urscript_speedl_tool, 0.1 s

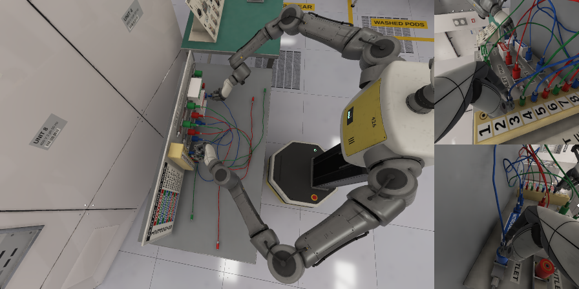R -104 1047 654, -86 50 14, -16 0 -99, 2, tips 16 38 134, 17 62 136, 7 49 67, -11 47 60. L -172 874 243, -86 50 14, -16 0 -99, 1, tips 17 -39 134, 17 -63 135, 7 -49 68, -11 -47 60. Base. Camera 1877, -7 95 31, 100 7 0

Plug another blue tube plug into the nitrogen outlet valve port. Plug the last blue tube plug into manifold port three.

speedl(in_tool([-0.011, -0.001, 0.014, 0.00, 0.00, 0.00]), a=5) # right
rq_move(255) # right
set_thumb([0.000, 0.000, 0.000]) # right
set_index([0.000, 0.000, 0.000]) # right
set_middle([0.000, 0.000, 0.000]) # right
set_ring([0.000, 0.000, 0.000]) # right
speedl(in_tool([-0.014, 0.008, 0.011, 0.00, 0.00, 0.00]), a=5) # left
rq_move(255) # left
set_thumb([-0.001, -0.020, -0.008]) # left
set_index([0.009, 0.025, -0.006]) # left
set_middle([0.000, 0.000, 0.000]) # left
set_ring([0.000, 0.000, 0.000]) # left
set_base([0.000, 0.000, 0.00])
